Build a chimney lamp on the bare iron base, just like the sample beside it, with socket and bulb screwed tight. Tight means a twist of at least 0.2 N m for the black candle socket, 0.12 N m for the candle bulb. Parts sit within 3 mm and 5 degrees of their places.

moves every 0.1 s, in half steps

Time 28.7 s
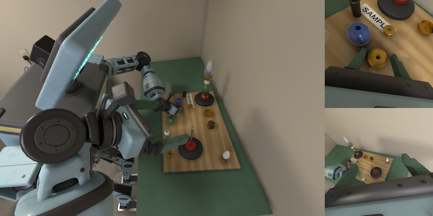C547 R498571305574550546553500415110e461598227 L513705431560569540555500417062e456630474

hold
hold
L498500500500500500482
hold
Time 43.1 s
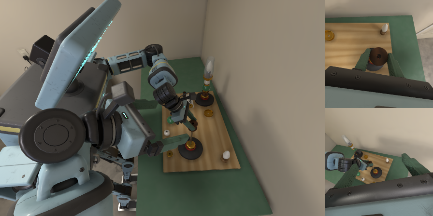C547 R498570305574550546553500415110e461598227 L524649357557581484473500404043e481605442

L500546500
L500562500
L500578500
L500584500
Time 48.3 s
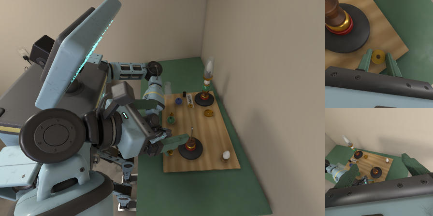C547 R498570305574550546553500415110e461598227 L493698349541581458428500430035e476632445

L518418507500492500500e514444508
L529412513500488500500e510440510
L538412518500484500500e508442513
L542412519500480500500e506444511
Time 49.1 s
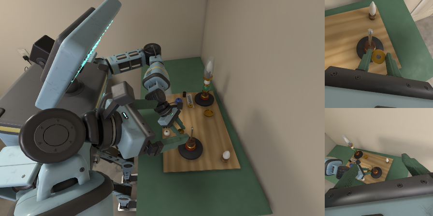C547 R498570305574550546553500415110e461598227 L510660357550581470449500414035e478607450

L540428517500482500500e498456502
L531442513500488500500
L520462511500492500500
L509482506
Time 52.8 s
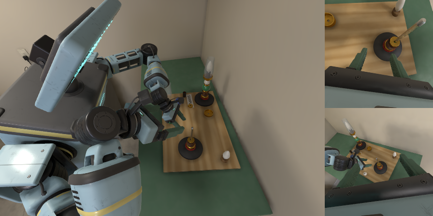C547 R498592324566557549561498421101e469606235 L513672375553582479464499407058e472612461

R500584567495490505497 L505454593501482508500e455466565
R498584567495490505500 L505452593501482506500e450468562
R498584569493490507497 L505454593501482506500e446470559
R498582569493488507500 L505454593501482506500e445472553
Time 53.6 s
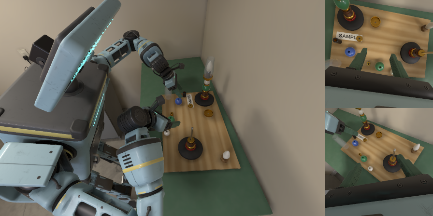C547 R497632356552567553573497432090e480625256 L514651418547588495492498400058e448601485

R498582569493490507500 L503454593501484508500
R500584567495490505500 L505454595501482508500
R500582567495490505495 L504454591501482506500
R498582567495490505500e503532552 L504456587503484506500e462486517
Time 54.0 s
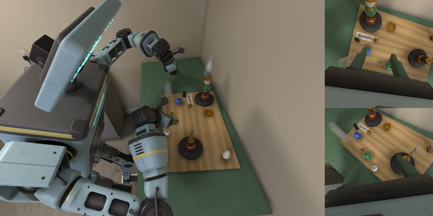C547 R497650371544572553578498438085e481635268 L515640438543590501505499400058e437599491

R498582569495488507497 L503460583503484506500
R500582569495488507500 L502468565501486504500
R500580567495490505500 L502478542500492502500
R500582567493490505500 L502490520500496502500
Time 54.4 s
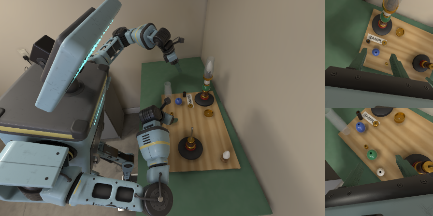C547 R497669387536577553584498445082e480642281 L515634451540591505514500401058e432598493

R500582567493490505495 L501496506
R500578565495490505500
R499574561497492505500
R498558547497494505500
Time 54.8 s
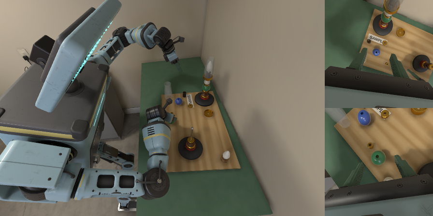C547 R497684399530580552587499450077e478648294 L515634451540591505514500401058e432597493

R499538531497494505500
R501518516
hold
hold
hold
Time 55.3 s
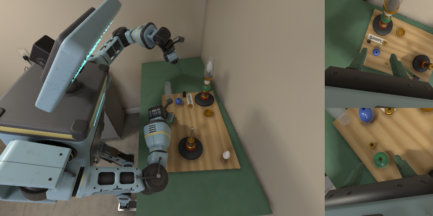C547 R496690404527581552588500453077e476649299 L515634451540591505514500401058e432597493

R510516512
R518536523e494504521
R515550518e489510518
R508552509e488516510
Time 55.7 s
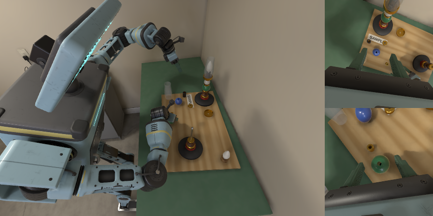C547 R499696407527581552588500453077e475650302 L515634451540591505514500401058e432597493

R502544502
R500532500
R500516500
hold
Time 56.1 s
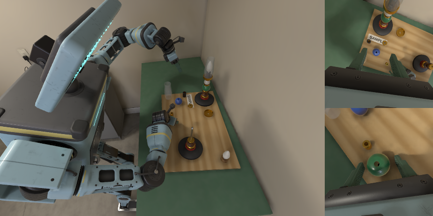C547 R499704407527581552588500453077e473653303 L515634451540591505514500401058e432597493

hold
R500498500502500500472
hold
R500500500
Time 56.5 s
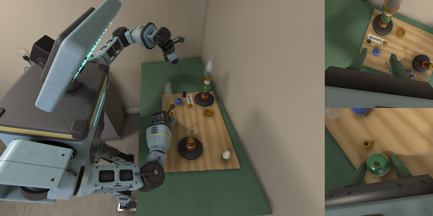C547 R499704407528581552588500453057e473653302 L515634451540591505514500401058e432597493

hold
hold
hold
R500500500498500500494
hold
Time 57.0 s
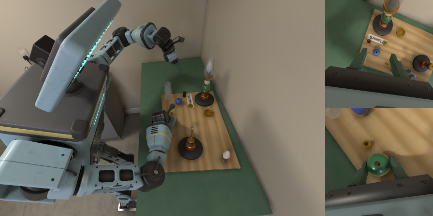C547 R499704407527581552588500453053e473653303 L515634451540591505514500401058e432597493

hold
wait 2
R502478498
R503454493500502500500
R505430483500504500500
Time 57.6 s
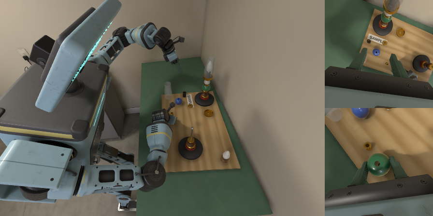C547 R500699407528581552588500452053e475651302 L515634451540591505514500401058e432597493

R508418466500506500500
R513418449500508500500
R516426434500510500500
R519432427500512500500
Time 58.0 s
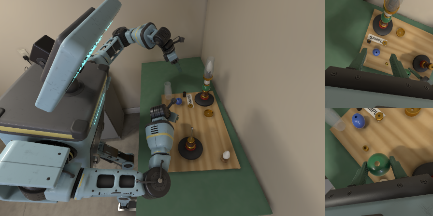C547 R502683398531581550585500448053e479645292 L515634451540591505514500401058e432597493

R521434425500514500500e516466440
R519434425500514500500
R519434425498512500500
R521434425498512500500
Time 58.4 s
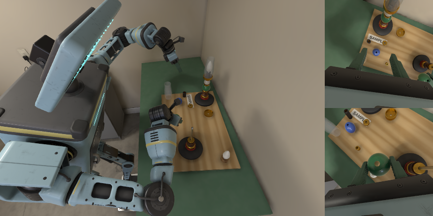C547 R507667380536581547579500439053e482638279 L515634451540591505514500401058e432597493

R521434425500514500500
R521434425500514500500
R521434425500512500500
R519436427500512500500
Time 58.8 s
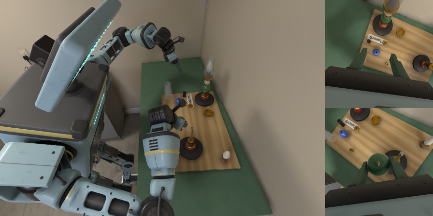C547 R511654365540581543573500432053e482631267 L515634451540591505514500401058e432597493

R516444434498512500500
R515466448498510500500
R511490461500510500500
R508512476500508500500
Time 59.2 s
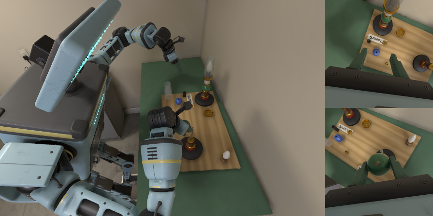C547 R514644351544581539567500426053e480627258 L515634451540591505514500401058e432597493

R504524489500506500500
R501520496500504500500
hold
hold
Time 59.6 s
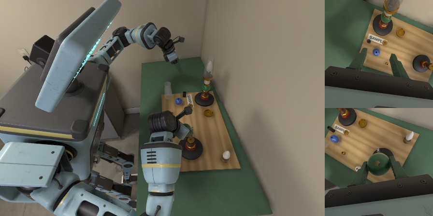C547 R515648350545581538564500424053e479629257 L515634451540591505514500401058e432597493

hold
R512500512
R524502522
R531504527
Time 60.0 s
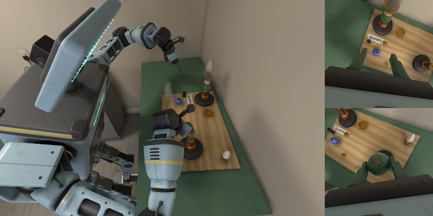C547 R518648353545581538564500424053e480629260 L515634451540591506514500401058e432597493

R534506528
R531504525
R524504520
R512506512
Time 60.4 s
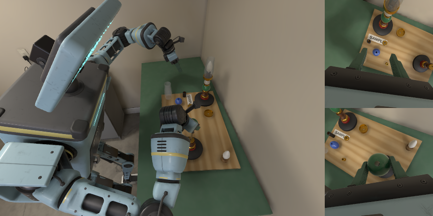C547 R524650358545581538565500424053e482629266 L515634451540591506514500401058e432597493

R503510504
R500512500
R500512498e497502494
R500518500e497504494
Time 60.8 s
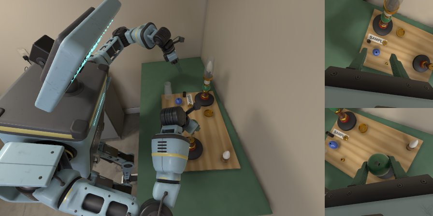C547 R525652358545581538564500424053e482630266 L515634451540591505514500401058e432597493

R500528500e495512495
R500546500e491524494
R500556500e487530494
R500570500e485536495
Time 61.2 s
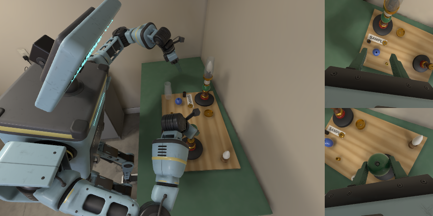C547 R525661358545581538564500424053e480634265 L515634451540591505514500401058e432597493

R500574500502500500500e483538495
R500568500e485534497
R500554500e487524498
R498538500
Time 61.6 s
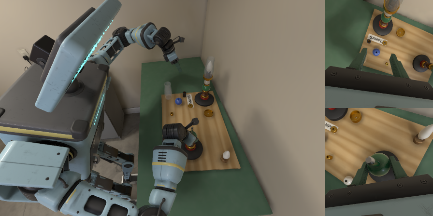C547 R525677358545581538565500424053e477641264 L515634451540591505514500401058e432597493

R500524500500500500523
R500512500
hold
R498500500
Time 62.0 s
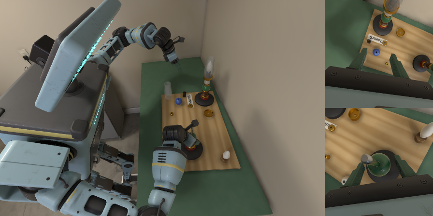C547 R525679358545581538565500424076e476643264 L515634451540591505514500401058e432597493

hold
hold
hold
R483490485 L505520495500502500500
R465480466500502500500 L513542492
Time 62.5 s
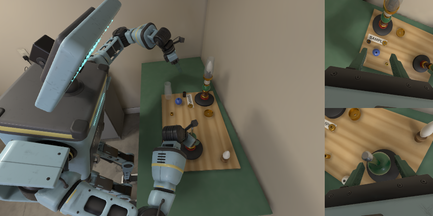C547 R523679357545581538565500424076e476643263 L516636451540591505513500401058e432598493

R460476438498506502500 L518564487500504502500
R465472417497512505500 L523580484500506502500
R480476402496520509500 L527588481500506502500
R497480395496524511500 L529590481500506502500e532516486
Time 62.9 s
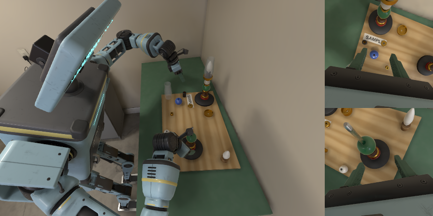C547 R516673340546583532557501418076e470640249 L521652447539592504510500400058e437602491

R507482391496526511500 L527592481500506502500
R509482391494528511500e468464437 L527590481500506502500
R508482389494528511500 L527590481500506502500
R509480391494528511500 L527588481500506502500
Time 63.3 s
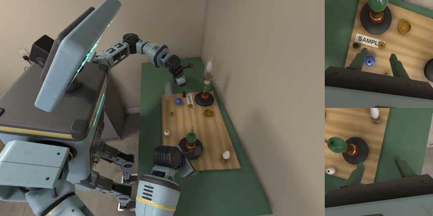C547 R518669316544587520539501408076e463633235 L527672443537593502505500400058e445607487

R507482395496526511500 L525586481498506502500
R509482403496524509500 L523578484498506502500
R506488422495520507500 L518560489
R504492446497514505500 L511540492500502500500e516510487
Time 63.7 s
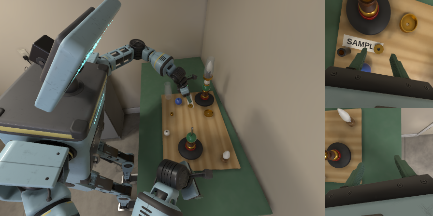C547 R519665295541591510522501402076e455628226 L532689439535594500501500400058e452614481

R501496473 L506520497
hold
hold
hold
hold
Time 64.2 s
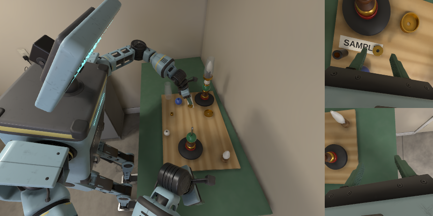C547 R519664291540591508519500402076e454627224 L532692439535594500501500400058e453614480

L504520499
L508540501
L508554501
L508552499
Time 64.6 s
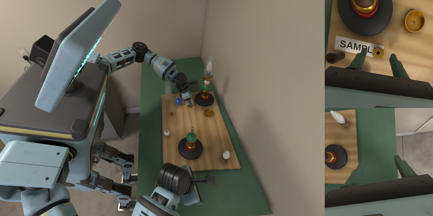C547 R519664291540591508519500402076e454627224 L534699439535594500501500400058e455618478

L504542499
L500526500
L498514500
L500504500
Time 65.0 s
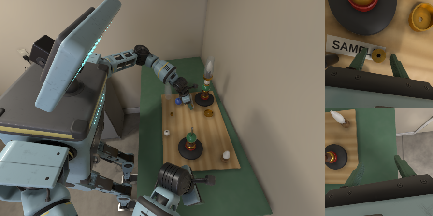C547 R519664291540591508519500402076e454627224 L534706439535594500501500400058e456621477

hold
L500500500502500500472
hold
hold
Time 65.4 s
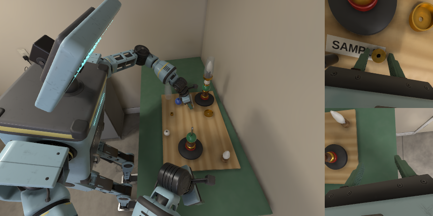C547 R519664291540591508519500402076e454627224 L534706439536593501501501400039e457621477

hold
hold
hold
L500500500500500500495
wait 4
L500476498
L499450492500502500500
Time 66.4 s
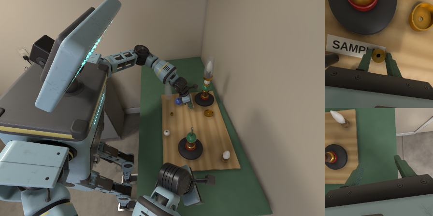C547 R520664291540591508519500402076e454627224 L534704439535593501501501400035e456620477

L495428474498504500500e497464509
L489422453498508500500e505462503
L486428431500512500500
L483442418500514502500
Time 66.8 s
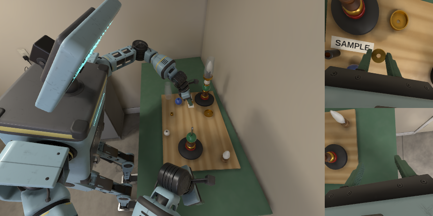C547 R519665291540591508519500402076e454627224 L532689429536593498495500400035e457613478

L484446409500514500500
L481450408500514500500
L479452408500514500500e533478468
L481450408500516500500e534474463
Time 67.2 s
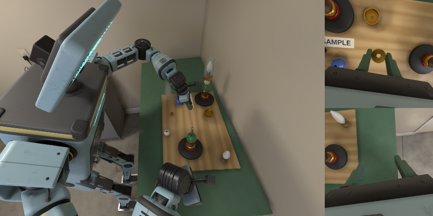C547 R519664291540591508519500402076e454627224 L529678412535593495485500401035e463609472

L481450408500516500500e535476459
L479450408500514502500e535478457
L479452408500514502500e536478451
L481450408498516500500e533474449
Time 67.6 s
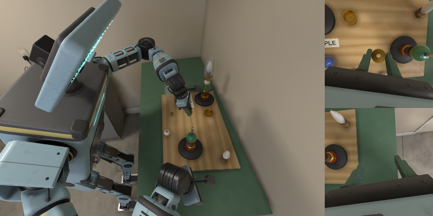C547 R519664291540591508519500402076e454627225 L524666389534594491473501404035e471604462

L482450410498516500500
L480450410500516500500
L480450412500514500500
L483456418500512500500
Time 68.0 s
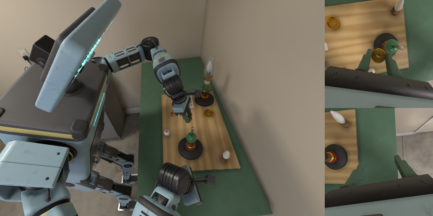C547 R519664291540591508519500402076e454627224 L520655369532594487462500408035e478599450

L486466435500510500500
L490476457498508500500
L496488480
L499496494
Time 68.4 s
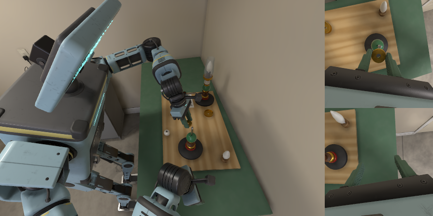C547 R519664291540591508519500402076e454627224 L518650359532594485457500410035e481596442

hold
hold
L511504496
L523508492
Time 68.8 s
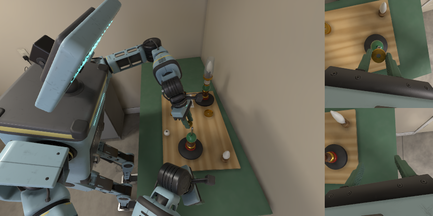C547 R519664291540591508519500402076e454627224 L519650358532594484457500410035e481596442

L525508489
L521506492
L511508496e503498491
L504512499
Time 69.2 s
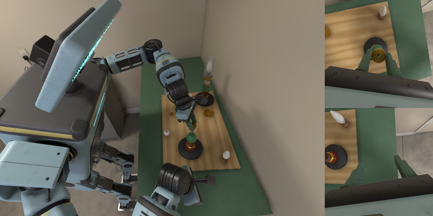C547 R520664291540591508519500402076e454627224 L523652357531594485457500410035e482597439

L500512500
L500514500
L500518500
L500524500
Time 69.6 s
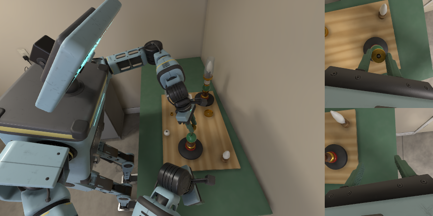C547 R519664291540591508519500402076e454627224 L523656357532594484457500410035e482599439

L498538500
L498550500
L500550500
L502542500
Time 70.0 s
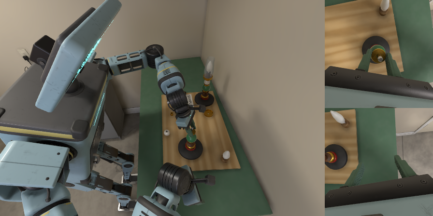C547 R520664291540591508519500402076e454627224 L523666357531594484457499410035e482604439

L500534500
L500522500502500500523
L500510500
L500502500
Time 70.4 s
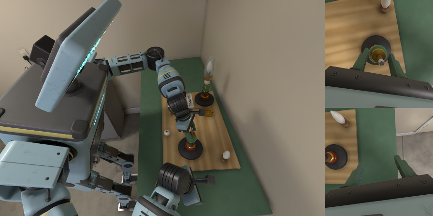C547 R519664291540591508519500402076e454627224 L523670357532594485457500410056e483607438

hold
hold
hold
L481492509
L461486519
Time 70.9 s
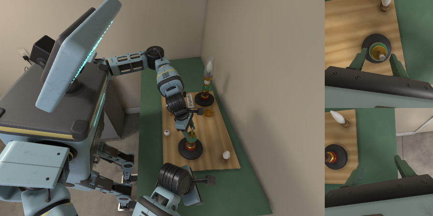C547 R520664291540591508519500402076e454627224 L520669358532594485457500410058e482607439

L443488533e485484541
L433502543500498502500e481490550
L434528549500494502500e481508550
L438554552501494504500
